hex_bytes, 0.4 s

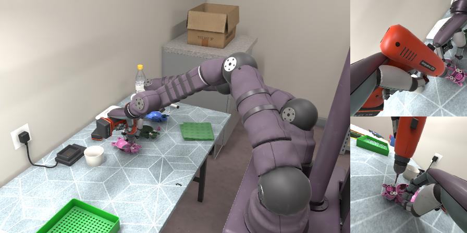R -182 793 1156, -13 91 -38, -77 -34 -54, 0, tips 14 35 139, 22 48 140, 7 50 140, -9 36 58, -23 36 52. L -220 675 1029, -28 96 0, 72 21 -67, 0, tips 57 -42 128, 17 -20 80, 6 -24 73, -8 -21 68, -19 -20 78. Camera 1505, 1 50 87, 100 -2 0

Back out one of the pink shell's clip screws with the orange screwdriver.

800800800800800800FFF8008008008008008008008008008008008008008008007ED7EA79D800800800FFF800800800800800800800800800800800800800800800
